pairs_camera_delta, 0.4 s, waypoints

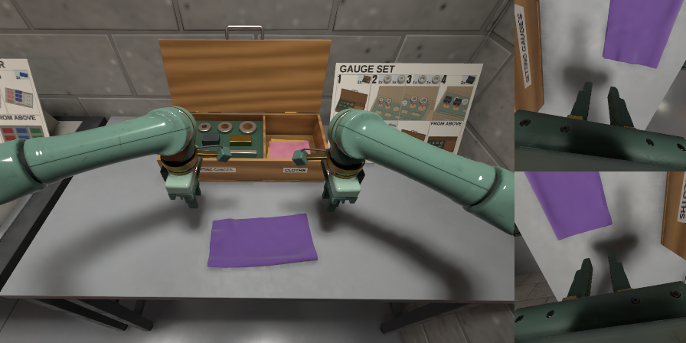R 168 69 575, 1 64 76, -4 -76 64, 26. L -149 62 583, 0 64 77, -3 77 -64, 26. Base. Head 0 50. Camera 603, 0 -64 -77

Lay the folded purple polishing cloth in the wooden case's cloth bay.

R: position x=-47 y=+58 z=-27 rotation rx=+2.4 ry=+13.4 rz=+24.0 grip=+18 | L: position x=+48 y=+1 z=+22 rotation rx=-2.8 ry=+19.6 rz=+15.7 grip=+18 | base forward=+0 left=+0 turn_left=+0.0
